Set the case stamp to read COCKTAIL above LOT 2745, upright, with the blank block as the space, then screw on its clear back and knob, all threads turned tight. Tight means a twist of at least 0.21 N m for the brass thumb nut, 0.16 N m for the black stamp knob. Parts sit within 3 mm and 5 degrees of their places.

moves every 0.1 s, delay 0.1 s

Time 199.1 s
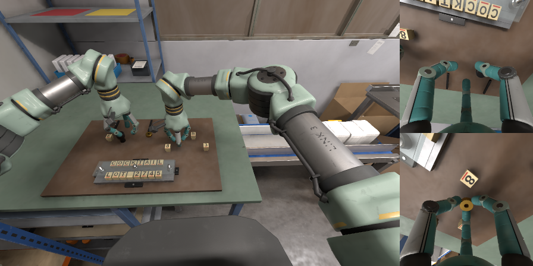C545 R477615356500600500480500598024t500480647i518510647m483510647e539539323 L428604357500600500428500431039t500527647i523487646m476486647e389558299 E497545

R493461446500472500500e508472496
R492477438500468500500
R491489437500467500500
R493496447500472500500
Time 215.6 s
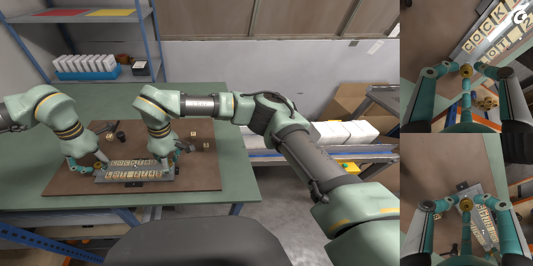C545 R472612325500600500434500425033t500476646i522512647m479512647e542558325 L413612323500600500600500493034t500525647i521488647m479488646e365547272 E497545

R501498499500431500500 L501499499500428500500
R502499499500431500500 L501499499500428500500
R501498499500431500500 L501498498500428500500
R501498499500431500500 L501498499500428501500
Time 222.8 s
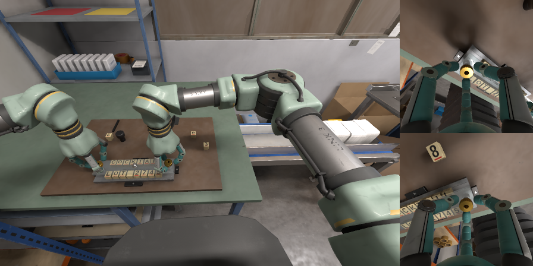C545 R472612325500600500580500441033t500475646i521513647m479512647e541544325 L413612323500600500513500599033t500525646i521488647m479487647e365551272 E497545

R501499499500431500500 L501499499500428500500
R501499499500431500500 L501499499500428500500
R501499499500430501500 L501499500500428500500
R502499499500430500500 L502499499500428500500
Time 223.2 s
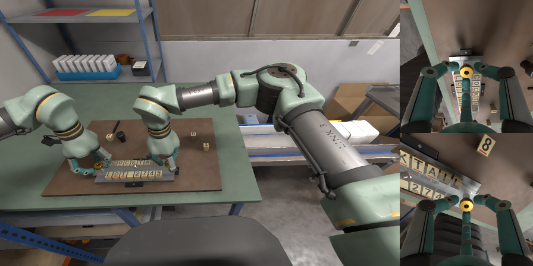C545 R471613325500600500598500519033t500475646i521513647m479512647e541541324 L412612323500600500434500575033t500525646i521488647m479487647e365556272 E497545

R502498498500430500500 L502498499500428500500
R501498499500430500500 L501498499500428500500
R501499499500430500500 L501498499500428500500
R501499499500432500500t500503500i497498500m503498500 L501499499500429500500t500497500i496502500m503502500
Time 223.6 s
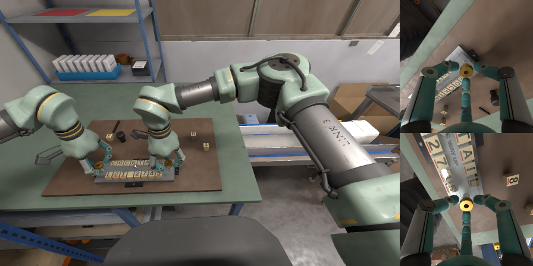C545 R472613325500600500542500591033t500475646i521513647m479512647e540536323 L413612323500600500401500488033t500525646i521488647m479487647e365560272 E497545

R501499499500440500500t500504500i495497500m504497500 L501499499500437500500t500496500i495502500m504503500
R501498499500451500500t500504500m504497500 L501499499500449500500t500496500i495502500m504503500
R501498499499469500500t500504500i495497500m505497500 L501499499500468500500t500496500i495503500m504503500
R501499499500484500500t500505500i499499499m501500499 Lt500501500i498501499m501501500
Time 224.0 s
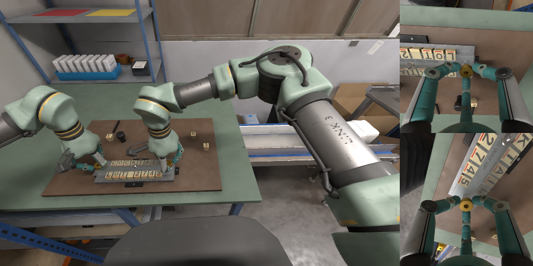C545 R471613325500600500482500598025t500479647i517511647m482510647e539533323 L413612323500600500428500430026t500521647i518490648m482489647e365563272 E497545

R501499499500495500500t500502499i496496498m505498498 L501498499500495500500t500498499i494503497m505503498
Rt500502498i495496497
Lt500497499
R502499499500502500500 L501498499500502500500i495502498
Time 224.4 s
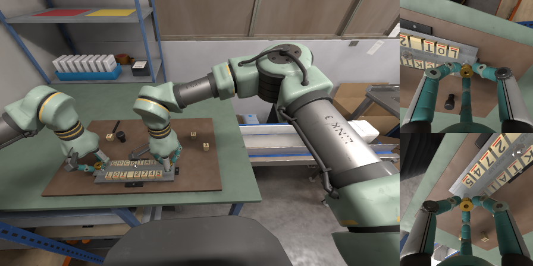C545 R471613325500600500478500597024t500479646i517510647m483509647e539533323 L413612323500600500431500427024t500521646i517491647m483490647e365564272 E497545

R502498498500512500500t500503499i496497498m505499498 L501498498500512500500m504502498
R502498498500525500500e503509502 L501498498500526501500
R501499498500542500500 L501498498500544501500
R501499499500555500500 L501498498500558500500
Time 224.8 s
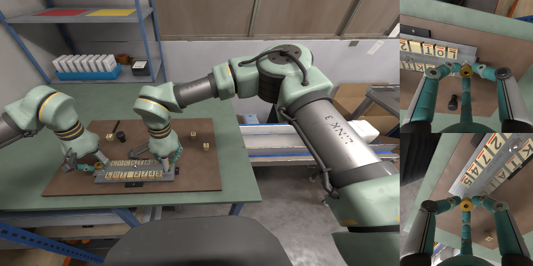C545 R472613325500600500495500600024t500480646i518509647m484511647e540535323 L413612323500600500419500441025t500520646i517490647m482490647e365562272 E497545

R501498499500564500500i494498498m503496498 L501498498500567500500
R501499498500568500500 L501498498500571500500
R501499498500569500500 L501499499500572500500
R501499498501569500500 L501498499500572500500
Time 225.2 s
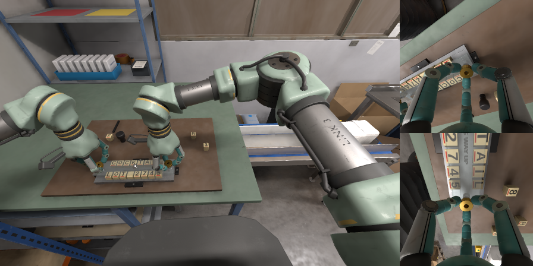C545 R472613325500600499565500576024t500480646i517509647m483510647e541538324 L413612323500600500401500516025t500520646i517490647m482490647e365558272 E497545

R501499498501569500500 L501498498500572500500e499486500
R501499498500569500500 L500498498500572500500i497504498
R501499499500569500500 L501498498500572500500
R501499499500569500500i494499498 L500499499500572500500
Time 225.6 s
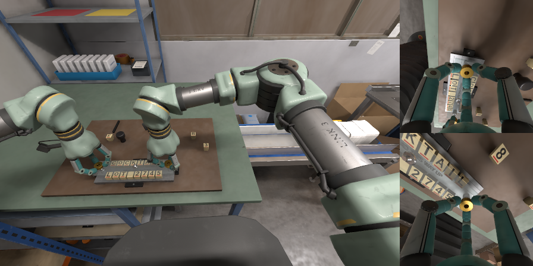C545 R472613325500600500600500494024t500480646i517509647m483510646e541542324 L412612323500600500457500590025t500521646i517491647m482490647e364554271 E497545

R501499499500569500500e501517501 L500498499500572500500m506500498
R501498498500569500500 L500498499500572500500e501490502
R501499498500569500500e500519501 L501498499500572500500
R501498499500569500500 L501498499500572500500e502487503
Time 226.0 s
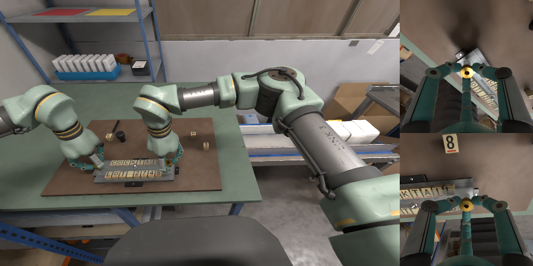C545 R471612325500600499564500423024t500479646i517510647m483510646e542546325 L412612323500600500540500592025t500521646i517491646m483489647e364550271 E497545

R501500499500569500500e500521501 L501499499501572500500
R501498499500569500500m502496499 L501498499501572500500i497502499m503503499
R501500499500569500500 L501499499500573500500
R501499499500569500500 L501499499500573501500
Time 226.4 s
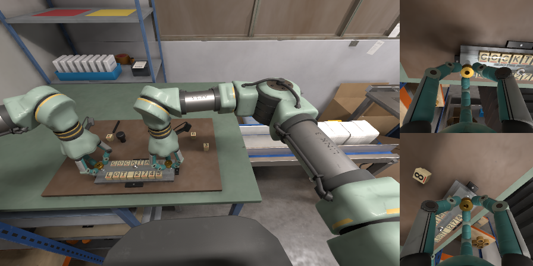C545 R472613325500600499497499400024t500480646i517510647m483509646e542554325 L412613323500600500592500540024t500522647i517491646m484489646e365547271 E497545

R501499499500569499500 L501499499500572501500
R501499499500569499500 L502499499500572500500
R501499499500569500500e496522498 L502499499500572500500m502504499
R501499499500569500500 L501499499500572500500
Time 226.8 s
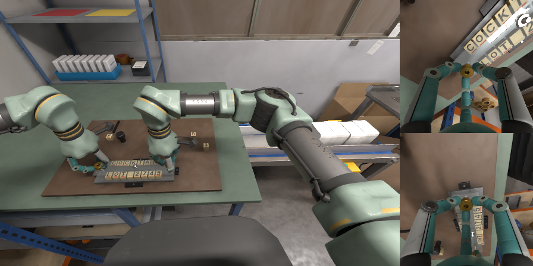C545 R471613325500600500425500434024t500480646i516510647m482509647e542560325 L412612323500600500590500456025t500522647i517491647m484489646e365544272 E497545

R501499499500569500500 L502499498500572500500
R501499499500568500500 L502498499500571501500m503500499
R501499499500559500500m504498498 L502498499500563501500
R502499499500548500500t500502499i496498498 L502498499500551500500
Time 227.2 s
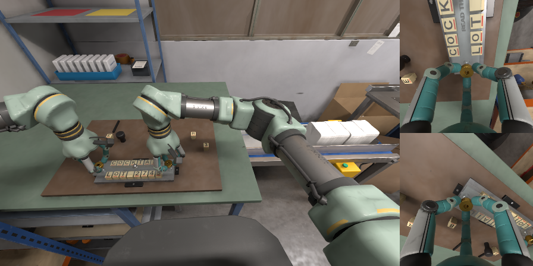C545 R471613325500600500400500509024t500480646i516510647m482509647e541566324 L412612323500600501527501404024t500521646i517490647m483491647e365541272 E497545

R502499499500529500500t500501500i499499500m501499500 L501499498500531500500t500499500i499501500m501500500
R501499499500511500500t500499500i500501500m499500500 L501498499500512500500t500501500i501500500m499500500
R501499499500492500500t500498500i501501500m497500500 L501498498500492500500t500502500i502499500m498500500e502497502
R501499499500477500500t500496500i502502500m497501500 L501498499500476500500t500504500i503499500m497499500
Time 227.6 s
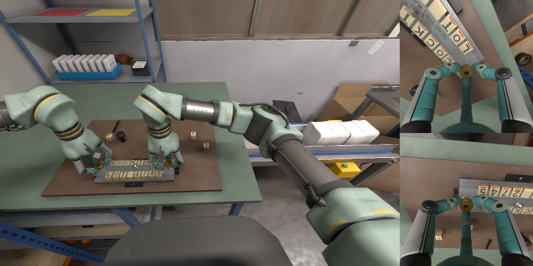C545 R472613325500600500409500540026t500479646i517511647m482510647e541568323 L413612323500600500492500400026t500521647i518489647m482491647e366540272 E497545

R501499499500459500500i502502500m497501500 L501499499500458500500t500503500
R501498499500444500500t500499500i503502500 L501498499500443500500t500501500i502498500m498499500
R501498499501435500500m499501500 L500499498500433500500i502499500m498498500
R502498498500431500500t500500501i502500500e502483502 L500499498500429500500m499498500
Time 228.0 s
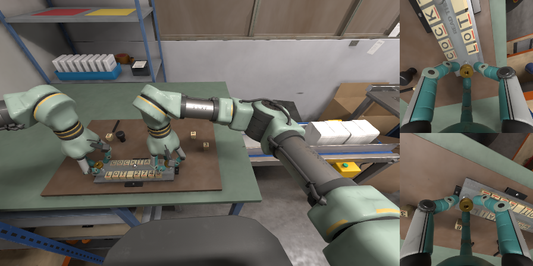C545 R471612325500600500402500481032t500476646i520513647m479511647e541562324 L412612323500600500552500414032t500524646i521488647m479489647e365542272 E497545

R502499498500430500500t500499500m500501500 L501499499500428500500
R502499499500430500500 L502498499500428500500i500500499
R501499499500430501500 L501498499500428500500
R501498499500430501500 L501498499500428500500
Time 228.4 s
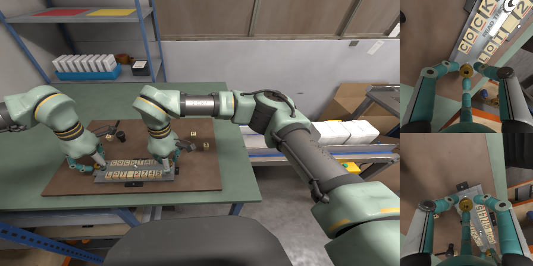C545 R472613325500600500448500415033t500475646i521513647m479512647e542556325 L412612323500600500599500483033t500524646i521488646m479488647e365545272 E497545

R501498499500430500500 L501499499500428500500t500501500
R501498499500430500500 L501499499500428500500
R501499499500430500500 L501499498500428500500
R501499499500430500500 L501498499501428500500
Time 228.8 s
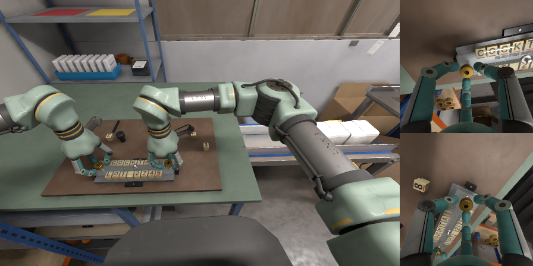C545 R472613325500600500529500404033t500475646i521513647m479512647e542549325 L412612323500600500577500564034t500525646i521488646m479488647e365548272 E497545

R501499499500429501500e497486499 L501498498500428501500
R501498499500429501500 L501498499500427501500
R502499499500430500500 L501499499500427500500
R502498499500430500500 L502499499500428500500
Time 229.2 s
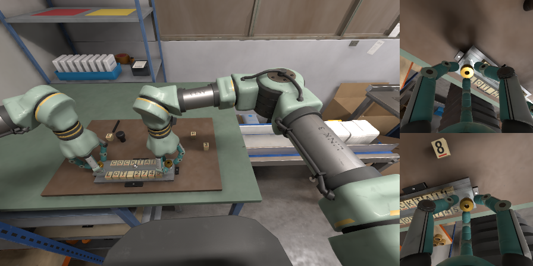C545 R471612325500600500586500448033t500475646i521513647m479512647e541543325 L412612323500600500512500599034t500525646i521488646m479488647e365552272 E497545

R501499499500430500500 L501499499500428500500e501507502
R501498499500430501500 L501498499500428500500
R501498499500430501500 L501498499501428500500
R502498499500429500500e497494499 L501498499500428500500
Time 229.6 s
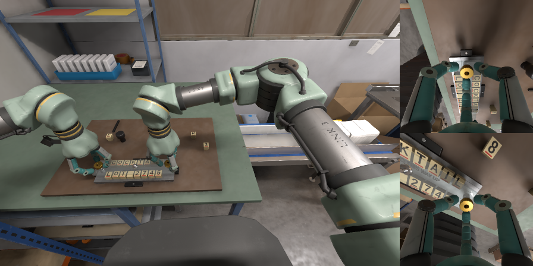C545 R472612325500600500592500539033t500475646i521512647m479512647e541538324 L412612323500600500425500567034t500525646i521488646m479488647e365555272 E497545

R501499499500429500500 L502499499500428500500
R501499498500430500500 L501499499500428500500
R501499499500430500500 L501499499500428500500
R501499499500431501500t500503500i496498499m503498500 L501498499500429500500t500497500i498501500m503502500
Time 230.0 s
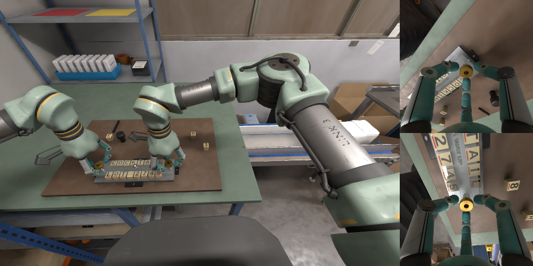C545 R472613325500600500533500595033t500475646i521512647m479512647e540536323 L412612323500600500401500487034t500525646i521488646m479488647e365559271 E497545

R501499499500439500500t500504500i495497499m505498500 L501498499500437500500t500495500i496502500m505503500
R501498499500451500500t500504500i495497500m505498500 L501498499500449500500
R501498499500469500500t500504500i496497500m505497500 L501499499500468500500t500495500i496502500m505503500
R501499499500484500500t500504500i501500500m501500500 Lt500495500i501500500m501500499
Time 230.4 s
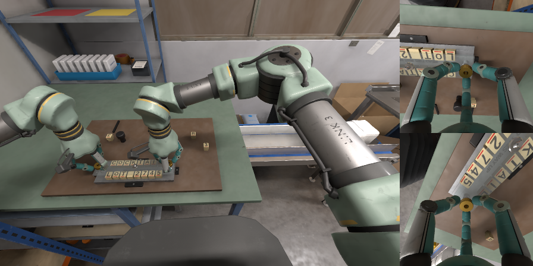C545 R471613325500600500475500597025t500479646i517511647m482510647e539533323 L412612323500600500426500433026t500521647i519489647m482489647e365562272 E497545

Rt500502499i497498498m504498498 Lt500499500i498501500m503502499
Rt500503498i495496497m506498497 Lt500498498i495503498m506504497
R501499499
R501499499500502500500t500502499 L502499499500501500500
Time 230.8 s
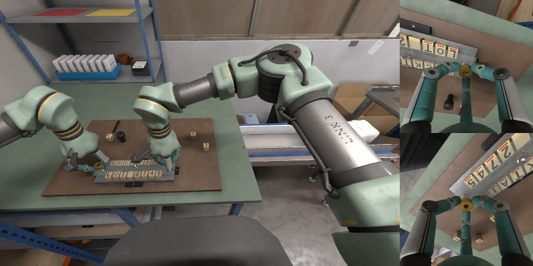C545 R471613325500600500466500594024t500480646i517510646m483510647e539533323 L412612323500600500432500427025t500519646i519490647m483490647e365563272 E497545

R501498498500512500500 L502498499500512501500t500497499i495502498m505503498
R501498498500525500500 L501498499500526501500
R502498498500543501500 L501498499500544500500m505502498
R502499499500557501500i495499498 L501498499500558500500
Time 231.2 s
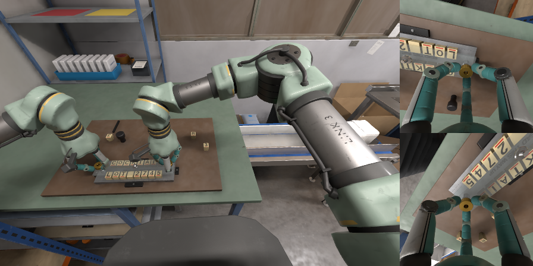C545 R471613325500600500484500599024t500480646i517509646m484511647e539534323 L412612323500600500420500441025t500520646i518489647m482491647e365561272 E497545

R502499499500566500500m504495498 L501498499500567500500
R501499499500570500500 L502499499500571500500
R501499499500571500500e500513502 L502499499500572500500
R501499498500571500500i494500498 L502498499500572500500i496503498m506500498
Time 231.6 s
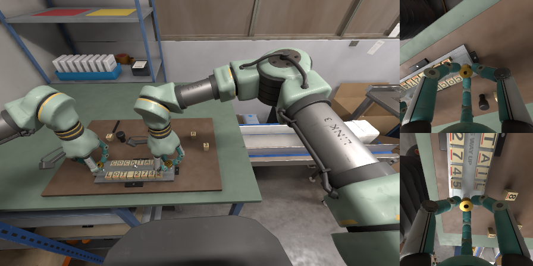C545 R472613325500600500557500582024t500480646i517509646m483511647e540537324 L413612323500600500401500515024t500520646i518489647m482491647e365557272 E497545

R502499498500571500500 L502498499500572500500
R502498498500571500500 L502498499500572500500
R501499498500571500500e500515502 L501499499500572500500
R501499498500571500500 L502498498500573500500
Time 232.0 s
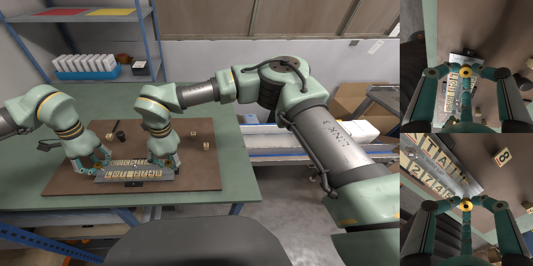C545 R472612325500600500600500501024t500479646i517509646m483510647e542541324 L413612323500600500456500590025t500520646i518489647m483490647e365553272 E497545

R501499499500570500500 L502498498500572500500
R501499499500570500500e501519502 L502498498500572500500
R501499499500571500500t500503499i495500499m503495498 L501499498500572500500
R501499499500571500500 L501498498500573500500
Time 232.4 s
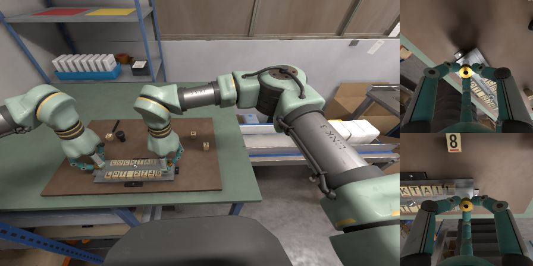C545 R472613325499600500567500426024t500479646i517510646m483510647e542547325 L413613323500600500539500592025t500520646i518489647m483491647e365551272 E497545

R501499499500571500500 L501499498500572500500
R501499498500571500500 L501498498500572500500
R501499499500571500500 L501499499500572500500
R501499499500570499500 L501498499500572500500
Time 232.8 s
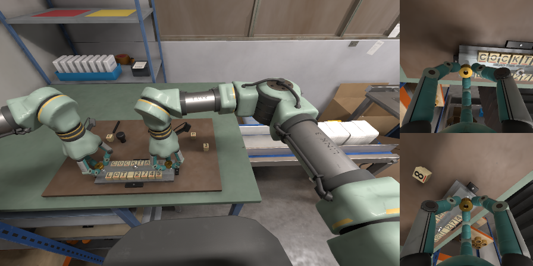C545 R472614325499600500489500401024t500480646i516510646m483510647e543553325 L413613323500600500595500530025t500520646i519489647m483490647e365548272 E497545

R501499499500570500500 L501498499500572500500
R501499499500571500500 L501498498500572500500
R501499499500571500500e497524498 L501499499500573500500
R501499499500571500500 L501499499500573500500e502488501
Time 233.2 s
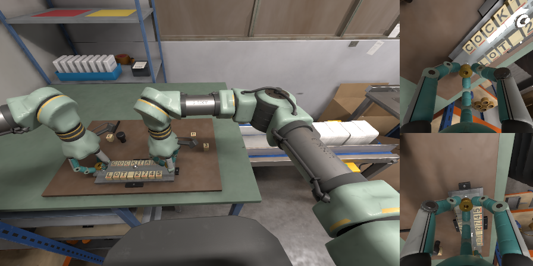C545 R472614325500600500419500442024t500480646i516511647m482510647e542560325 L413613323500600500585500447025t500519646i518489647m483490647e365545272 E497545

R501499499500571500500 L501498499500572500500
R501499499500569500500 L500498499500571500500
R501499499500561500500 L501498499500562500500i496504498
R501499499500549500500t500502499i497499499m504497498 L501498499500551500500t500498500i497504499m505500499
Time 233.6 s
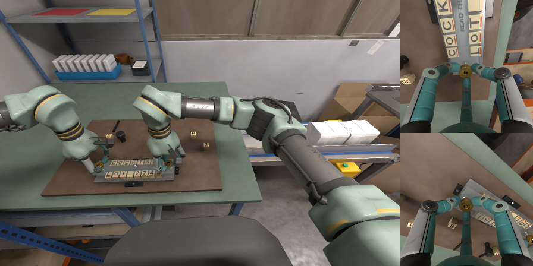C545 R472613325500600500402500519024t500480646i516511647m482510647e541566324 L413612323500600500518500402025t500519646i518489646m483490647e366540272 E497545

R502499499500530500500t500501500i499499500m501499500 L501498499500531500500t500499500i499501500m502500500
R502499499500512500500t500499500i501500500m499500500 L501498499500512500500t500501500i500499500m499500500
R502499499500492500500t500498500i502501500m498501500 L501499499500492500500t500502500i502499500m498499500
R501499499500477500500t500496500i502502500m497501500 L502499500500476500500t500503499i503498499m497498499
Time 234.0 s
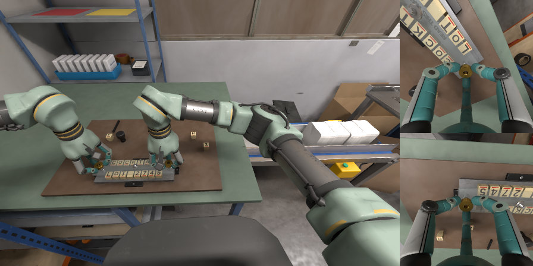C545 R472613325500600500410500543026t500479646i517511647m482511647e541568324 L413612323500600500493500400027t500520647i519488647m481490647e366540272 E497545

R501498499500459500500t500498500i502502500 L501499500500458500500t500503500i503498500
R501498499500445500500m498501500 L501498499500443500500i501499500m498498500
R501498499500435500500i502501500 L501498499500433500500t500502500m499499500
R501499499500431500500t500499500 L502499499500429500500i500501500
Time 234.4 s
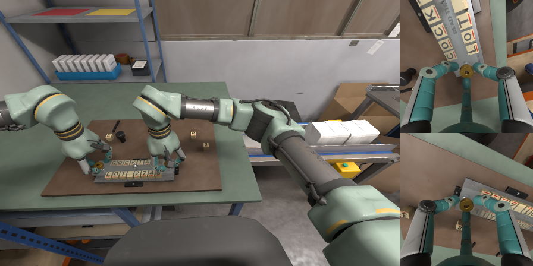C545 R471613325500600500400500494031t500476646i519513647m479512647e541562324 L412612323500600500543500410033t500523646i522487647m479488647e365542272 E497545

R501498499500430501500 L502499499500428500500t500501500
R502498499500430501500 L501499499500428500500
R502499499500430501500e501484501 L501498499500428500500e500506501
R501499499500430500500 L501498499500428500500
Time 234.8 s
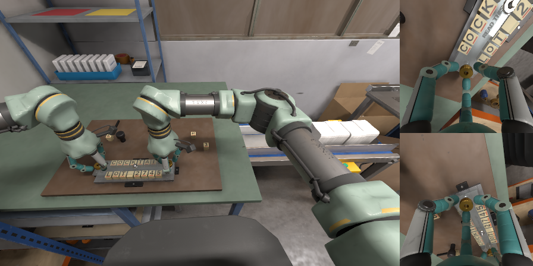C545 R472613325500600500446500416033t500476646i521513647m479512647e542555325 L413612323500600500599500483033t500524646i522488647m479488647e365545272 E497545

R501499499500430500500 L501498499500428501500
R501498498500430500500 L501498499500427501500
R501498499500430500500 L501499499500427500500
R501498499500430500500 L501499499501428500500
